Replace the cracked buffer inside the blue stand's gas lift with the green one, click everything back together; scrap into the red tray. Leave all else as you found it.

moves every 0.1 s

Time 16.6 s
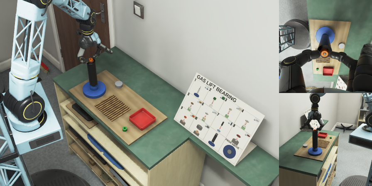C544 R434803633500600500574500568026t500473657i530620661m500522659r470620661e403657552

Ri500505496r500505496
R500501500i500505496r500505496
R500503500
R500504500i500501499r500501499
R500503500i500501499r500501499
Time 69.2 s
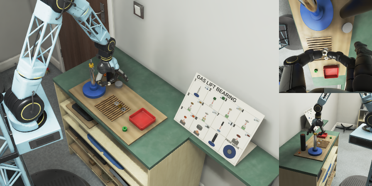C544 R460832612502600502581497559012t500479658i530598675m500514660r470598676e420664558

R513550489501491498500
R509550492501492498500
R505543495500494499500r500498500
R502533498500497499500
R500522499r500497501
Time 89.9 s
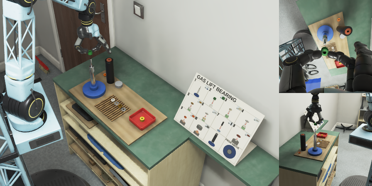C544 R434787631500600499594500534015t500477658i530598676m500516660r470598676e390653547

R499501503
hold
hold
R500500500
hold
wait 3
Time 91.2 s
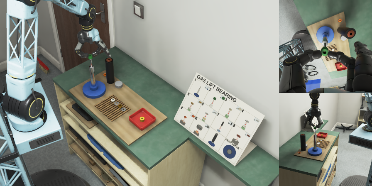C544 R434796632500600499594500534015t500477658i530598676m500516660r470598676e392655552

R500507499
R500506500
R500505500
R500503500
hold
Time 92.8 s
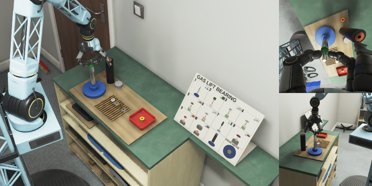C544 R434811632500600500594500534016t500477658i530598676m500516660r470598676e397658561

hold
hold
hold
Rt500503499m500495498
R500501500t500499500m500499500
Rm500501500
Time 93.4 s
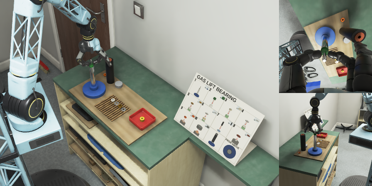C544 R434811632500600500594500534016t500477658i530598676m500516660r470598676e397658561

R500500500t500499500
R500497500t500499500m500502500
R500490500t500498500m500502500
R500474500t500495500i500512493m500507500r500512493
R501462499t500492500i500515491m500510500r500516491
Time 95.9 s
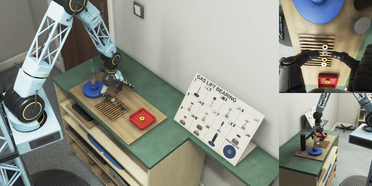C544 R464849609500600500574500567034t500470658i530624657m500528660r470624658e430675572

hold
R500501500
hold
hold
hold
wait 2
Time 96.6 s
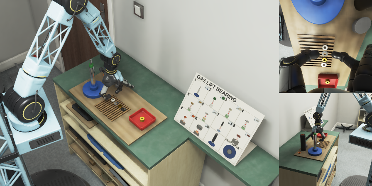C544 R464849609500600500574500567034t500470658i530624657m500528660r470624658e430676573

R500510500t500503500m500496500r500501499
R500519500t500505500m500495500
R500520500m500495500
R500515500t500504500m500495500
R500510500t500503500m500495500
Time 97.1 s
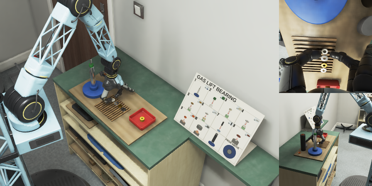C544 R464857609500600500574501567023t500475658i530624657m500522660r470623659e434681577

R500507500m500495500
Rt500503500m500495500
Rt500504500m500495500
Rt500504500m500495500
Rt500504500m500495500
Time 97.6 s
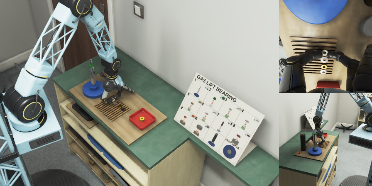C544 R464859609500600500574500567012t500479658i530624657m500515661r470623659e435682578

Rt500499500m500498500
Rt500501499m500497498
Rt500502498i500497503m500495497r500499501
Ri500494505r500496503
Rt500504498i500493506m500495498r500495504
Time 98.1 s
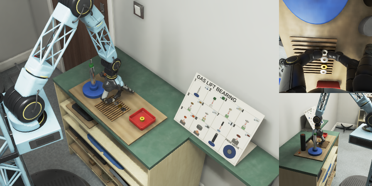C544 R464858609500600500574500567012t500479658i530622660m500514660r470621660e435682578

Rt500505498i500494505m500494497r500495504
Ri500492506m500493497r500492506
Rt500506497r500492506
Ri500493505m500492496r500492506
Ri500492505r500492505
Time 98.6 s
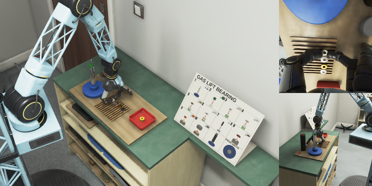C544 R464858609500600500574500567011t500479658i530611668m500514660r470610669e435682578

R500500500
R500497500i500494504
R500493500i500494503r500496502
R500494500r500495503
R500496500
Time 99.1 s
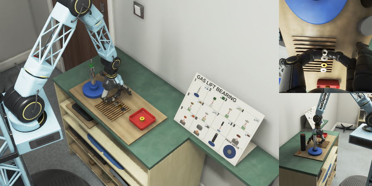C544 R464856609500600500574500567011t500479658i530601674m500514660r470602673e434680577

R500491500i500496502r500496502
R499481500i500495502
R498467500500503500500
R497456502500506500500i500496501r500498501
R495449504500507500500
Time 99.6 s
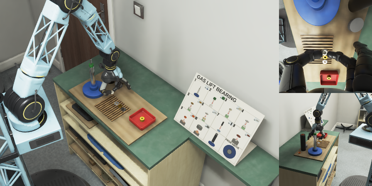C544 R462840610500600500578500563011t500479658i530595676m500514660r470598675e426672570

R493447506500508500500
R490448509500508500500
R487449511499508501500
R485451513499508501500
R482452515499508500500
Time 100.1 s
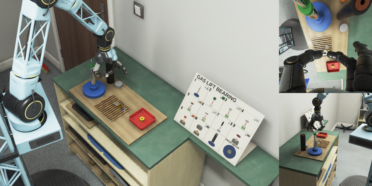C544 R457815615500600500586500552011t500479658i530594676m500514660r470597676e407659557

R478454518499508500500
R474457521500508501500
R471463523500508501500
R470468525499508501500
R471478523499506500500
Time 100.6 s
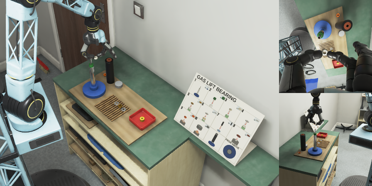C544 R441792627500600500593500537011t500479658i530594676m500514660r470597676e393654548

R476488520500505500500
R483496513
R490501508
R496504505
R498504502
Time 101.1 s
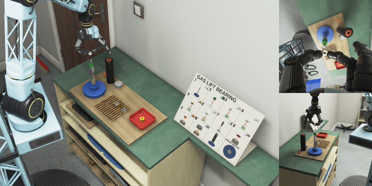C544 R434791633500600500594500534011t500479658i530594676m500514660r470597676e391654549

hold
R500501500
hold
hold
hold
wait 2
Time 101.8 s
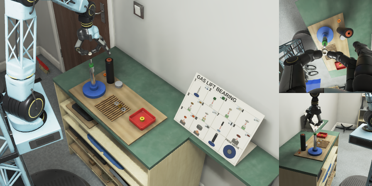C544 R434791633500600500594500534011t500479658i530594676m500514660r470597676e391654550

R500509499
R499517499
R500517500
R500512500
R500508499
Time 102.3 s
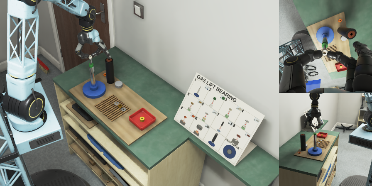C544 R434797633500600500594500534011t500479658i530594676m500514660r470597676e393655553

R500506500
R500505500
R500505500
R500503500
R500501500
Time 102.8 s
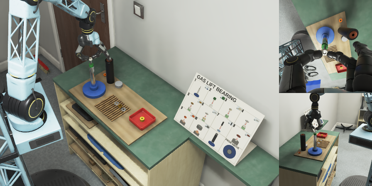C544 R434801633500600500594500534011t500479658i530594676m500514660r470597676e394656555

hold
hold
R500508500
R500515500
R500517500
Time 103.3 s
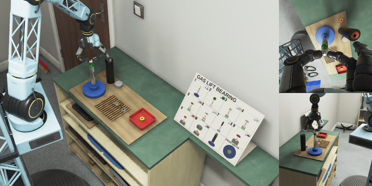C544 R434805633500600500594500534011t500479658i530594676m500514660r470597676e395656557

R500513499
R500508499
R500506500
hold
hold
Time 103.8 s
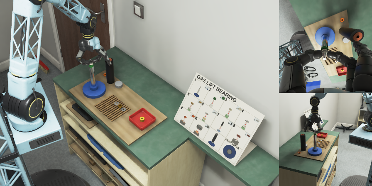C544 R434809633500600500594500534011t500479658i530594676m500514660r470597676e397658560

hold
R500500500t500505498m500494498
R500501500t500502499m500498499
Rt500499500m500501500
hold
R500497500t500498500m500501500
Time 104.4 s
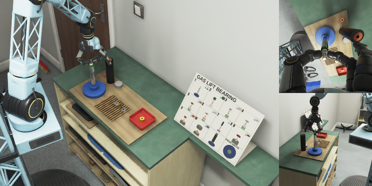C544 R434809633500600500594500534012t500479658i530594676m500514660r470597676e397658560

R500491500t500498500m500502500
R500478499t500497500i500510495m500505500r500509495
R501468499t500494500i500520489m500508500r500516490
R504471496t500491500i500518490m500511500r500516490
R509481492t500489501i500519488m500512500r500516489
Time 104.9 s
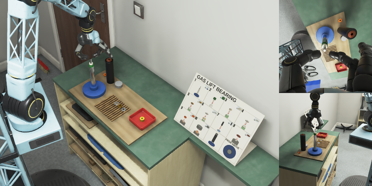C544 R434797632500600501594499534025t500473658i530610668m500522660r470610668e393655552

R518493486499498501500t500493501r500513490
R526502479500495501500t500497500i500509493r500510492
R532513474500493500500i500504496r500506495
R534521471500492500500t500500499
R533529471500492500500i500504496
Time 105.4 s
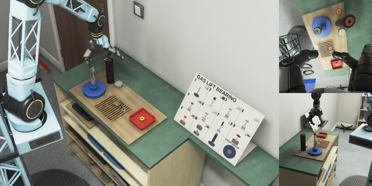C544 R448800620499600500590500543040t500467658i530621661m500531660r470624658e398655550

R532534473500492500500i500503497r500501499
R529538476500492499500i500503497
R525542478500492499500i500503497
R521545481500492499500i500503497
R518547484500492499500i500503497
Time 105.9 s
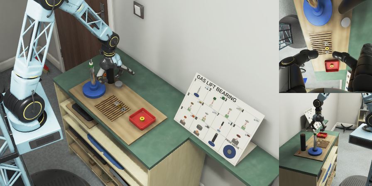C544 R462819609499600500583501555040t500467658i530619662m500531660r470624657e414662558

R515549487500492499500
R511549490500492500500i500503497
R506542494500493500500i500503497
R503533497500495499500
R501521499i500505496
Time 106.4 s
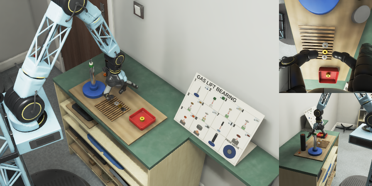C544 R469844604499600499575501567040t500467658i530616664m500531660r470625657e431674568

R500514499
R500508500
R499505500i500505496
R500502500i500504496
hold
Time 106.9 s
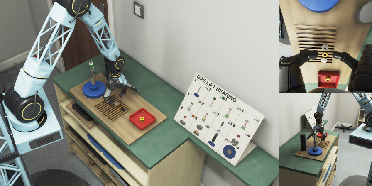C544 R469850603500600499574500567040t500467658i530622660m500531660r470625657e433676570

Ri500504496
Ri500503497
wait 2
Ri500503497
hold
Ri500503497
Ri500503497
R500502500t500502500i500506495m500498500
R500510500t500506500m500495500
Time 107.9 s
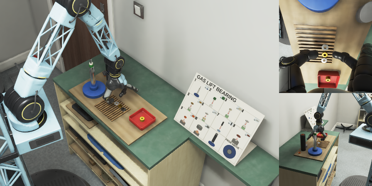C544 R469851603500600500574500567039t500468658i530620661m500530660r470625657e434677570

R500518500m500495500
R500520501m500495500
R500516501t500503500m500495500
R499510500t500502500m500495500
R500506499t500503500m500495500
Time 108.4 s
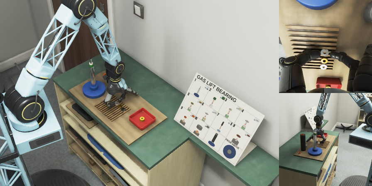C544 R469859604500600499574501567025t500473658i530624657m500522660r470625657e438682575

Rt500503500m500495500
Rt500504500m500495500
Rt500504500m500495500
Rt500504500m500495500
Rt500499500m500499500
Rt500501498i500499500m500497498r500499501
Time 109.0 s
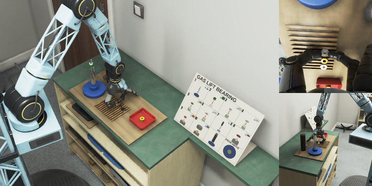C544 R469859603500600500574500567017t500477659i530624657m500517661r470625657e438682575

Rt500503497i500496503m500494496r500494505
Rt500505497i500492506m500492496r500493506
Ri500492506m500493497r500492506
Ri500492506m500492497r500492506
Ri500492506r500492506
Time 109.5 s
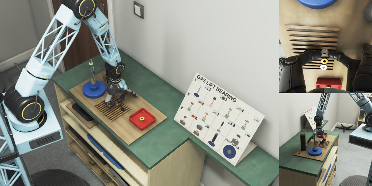C544 R469860603500600500574500567017t500476658i530615664m500517660r470616664e439683575

Ri500492505r500492505
Ri500492505r500492505
Ri500492505m500492496r500492505
R500500500i500492505r500492505
R499497500i500492505r500492505
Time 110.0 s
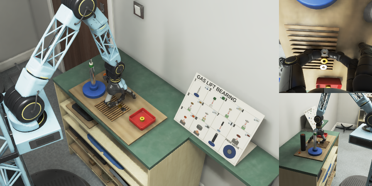C544 R469859604500600500574500567017t500476658i530607670m500517660r470607670e438682575

R499494500i500492505r500492505
R500495500i500491504r500492504
R500496500
R500490500
R499480501i500498501r500497501
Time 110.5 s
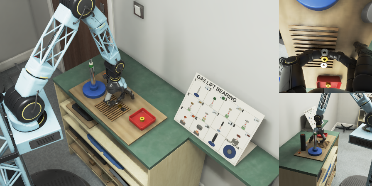C544 R469856604500600500574500567017t500476658i530595675m500517660r470596676e436680573

R496466503500503500500
R493455506500506500500
R488449510500507500500
R485449513500508500500
R483451515500508501500
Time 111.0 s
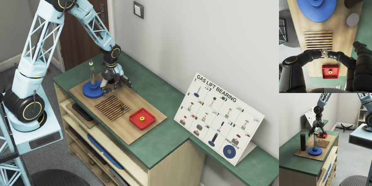C544 R464833608501600500581499559017t500476658i530594676m500517660r470594676e419666564

R480452517499508501500
R478453519499508501500
R476455521500508500500
R475457522500508500500
R473458523499507501500
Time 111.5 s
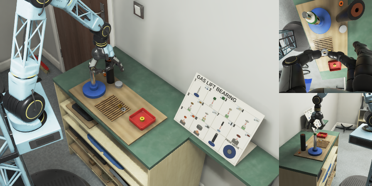C544 R451807618501600500589499546017t500476658i530594676m500517660r470594676e400656553

R471460525499507501500
R470464526500508500500
R472473524500507500500
R477483520500505501500
R484494514
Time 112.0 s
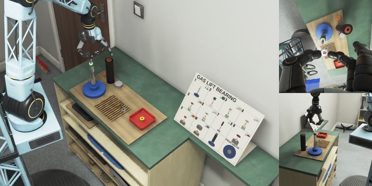C544 R437791629501600500594499535017t500476658i530594676m500517660r470594676e391653548

R490502508
R495505504
R499505502
hold
hold
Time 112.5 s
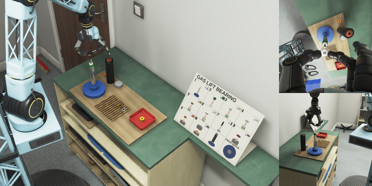C544 R434792633500600500594500534017t500476658i530594676m500517660r470594676e391654550

hold
hold
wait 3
R500509499
R500518499
R501519500
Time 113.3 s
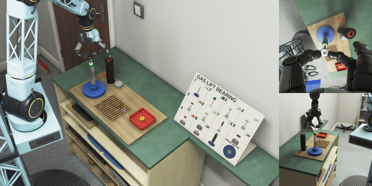C544 R434797632500600500594500534017t500476658i530594676m500517660r470594676e392655552

R500514500
R500509499
R500505500
R500504500
R500505500
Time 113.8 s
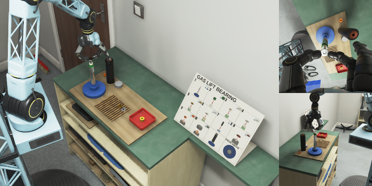C544 R434801632500600500594500534017t500476658i530594676m500517660r470594676e394656555

hold
hold
R500500499
hold
R500501500
R500508500
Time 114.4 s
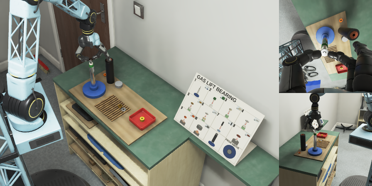C544 R434802632500600500594500534017t500476658i530594676m500517660r470594676e394656556

R500515500
R500514500
R500509499
R500504499
hold
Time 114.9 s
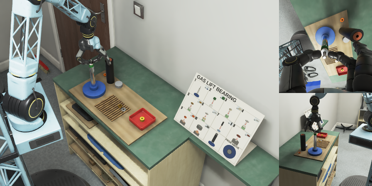C544 R434808632500600500594500534017t500476658i530594676m500517660r470594676e396658559

hold
hold
R500500500t500504499m500494497
R500501500t500501500m500498499
Rt500499500m500501500
hold
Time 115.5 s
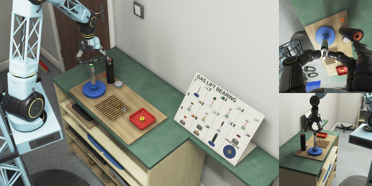C544 R434808632500600500594500534017t500476658i530594676m500517660r470594676e396658559

R500497500t500498500m500502500
R500491500
R500479500t500497500i500510495m500506500r500510495
R501471499t500494500i500519489m500508500r500519489
R504473495t500492500i500520488m500510500r500520489
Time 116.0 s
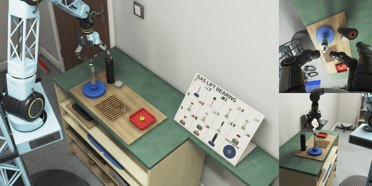C544 R434799632500600500594500534028t500472658i530606670m500523660r470606670e394655555

R510481491t500495500i500519487r500519487
R520492483499498500500t500498500i500513490r500512491
R529501475500495500500r500509493
R535511469500493500500i500505496
R537519467500492500500
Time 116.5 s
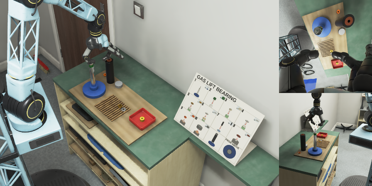C544 R448798620500600500591500541037t500468658i530623658m500529660r470624657e395654549

R536527468499492500500i500502499r500501499
R535531470500492500500
R533535471500492500500
R530539473500492499500
R526543477500492499500
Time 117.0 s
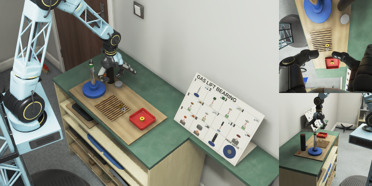C544 R466817605499600500583501555037t500469658i530625657m500529660r470625657e410659554

R522546480500492499500
R518549484500493499500
R514550487500493499500
R509545492500493499500
R504536495501495500500
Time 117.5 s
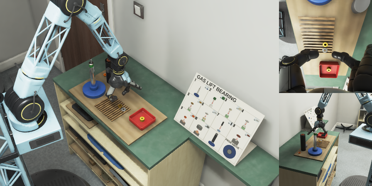C544 R474843598499600499575501566037t500469658i530624657m500529660r470625657e430671563

R501524498501497500500
R501516499500499499500
R500509501
R499505500
R500502499
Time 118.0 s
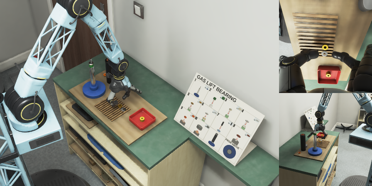C544 R474849597500600500574500567037t500469658i530624657m500529660r470625657e436676567

hold
hold
R500500500
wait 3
R500510500t500504500m500496500
R500520500t500505500m500495500
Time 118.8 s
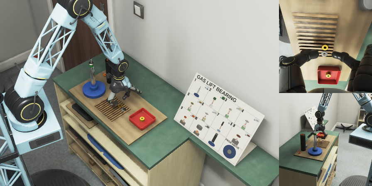C544 R474850597500600500574500567037t500469658i530624657m500529660r470625657e437677568

R500521500t500505500m500495500
R500515500t500504500m500495500
R500509500t500503500m500495500
R500506500m500495500
R500503500t500503500m500495500
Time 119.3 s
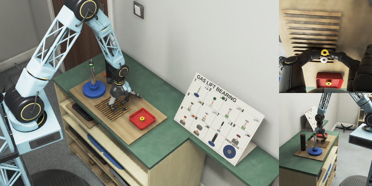C544 R474859598500600500574500567022t500475658i530624657m500521660r470625657e441682571

Rt500504500m500495500
Rt500504500m500495500
Rt500504500m500495500
Rt500500499m500499499
Rt500501498i500499501m500496498r500498502
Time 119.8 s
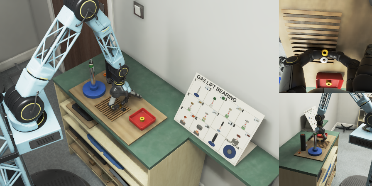C544 R474859597500600500574500567015t500478658i530624657m500516660r470625657e441682571

Rt500502498i500496504m500495497r500494505
Rt500503499i500494505m500495498r500493506
Rt500504499i500493506m500495498r500493506
Rt500505498i500493506m500494497r500492506
Ri500492506m500493497r500492506
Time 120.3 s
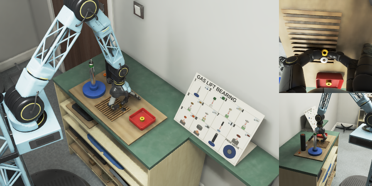C544 R474859597500600500574500567014t500478658i530616664m500515660r470615665e441682571

Rt500505497m500492496r500493505
Ri500495504r500492505
Ri500494504r500493505
R500499500i500494504r500493504
R500496500
